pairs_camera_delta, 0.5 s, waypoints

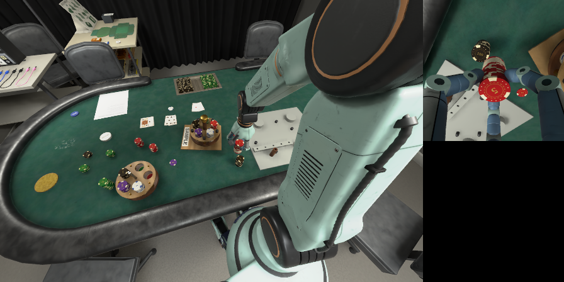R 132 15 666, 2 57 82, -38 -76 53, 33, tips 0 -23 146, 21 13 146, -23 14 146. Base. Camera 1477, 0 -56 -83

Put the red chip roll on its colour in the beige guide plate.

position x=-126 y=+27 z=-20 rotation rx=-0.8 ry=-19.3 rz=-27.4 grip=-15 thumb thumb_x=+0 thumb_y=+29 thumb_z=-17 index index_x=-37 index_y=-21 index_z=-28 middle middle_x=+36 middle_y=-24 middle_z=-28 | base forward=+0 left=+0 turn_left=+0.0
